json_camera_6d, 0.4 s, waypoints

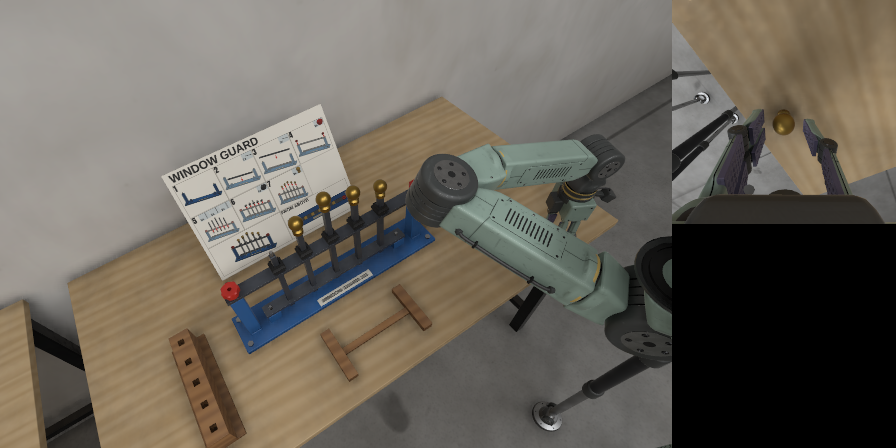R 530 18 963, 10 60 80, -3 -80 60, 50. Base. Camera 874, -9 -60 -80
{"arm": {"position": [0.530, 0.018, 0.963], "rotation": [-0.995, 0.083, 0.059, -0.030, -0.798, 0.602], "gripper": 0.050}, "base": [0.000, 0.000, 0.000]}

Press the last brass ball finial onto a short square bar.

{"arm": {"position": [0.532, 0.028, 0.975], "rotation": [-0.995, 0.083, 0.061, -0.030, -0.800, 0.599], "gripper": 0.050}, "base": [0.000, 0.000, 0.000]}
